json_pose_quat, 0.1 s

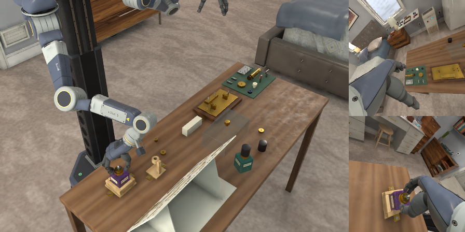R 525 -220 98, 1 0 -100, -51 -86 -1, 38, tips 15 20 124, 24 73 125, 7 73 125, -10 43 56, -22 42 51. L 262 500 424, 0 0 -100, -82 -57 0, 96, tips 15 12 123, 21 -106 124, 4 -106 125, -13 -107 122, -28 -104 102. Base. Camera 1295 -602 1091, -57 49 -66, 65 76 0
{"right": {"position": [0.525, -0.220, 0.098], "rotation": [0.002, -0.964, 0.264, -0.004], "gripper": 0.038, "thumb": [0.015, 0.020, 0.124], "index": [0.024, 0.073, 0.125], "middle": [0.007, 0.073, 0.125], "ring": [-0.010, 0.043, 0.056], "little": [-0.022, 0.042, 0.051]}, "left": {"position": [0.262, 0.500, 0.424], "rotation": [0.001, 0.886, -0.463, 0.001], "gripper": 0.096, "thumb": [0.015, 0.012, 0.123], "index": [0.021, -0.106, 0.124], "middle": [0.004, -0.106, 0.125], "ring": [-0.013, -0.107, 0.122], "little": [-0.028, -0.104, 0.102]}, "base": [0.000, 0.000, 0.000]}

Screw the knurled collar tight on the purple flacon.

{"right": {"position": [0.525, -0.221, 0.098], "rotation": [0.002, -0.999, 0.034, -0.003], "ring": [-0.010, 0.041, 0.061], "little": [-0.022, 0.040, 0.055]}, "left": {"position": [0.261, 0.500, 0.425]}}
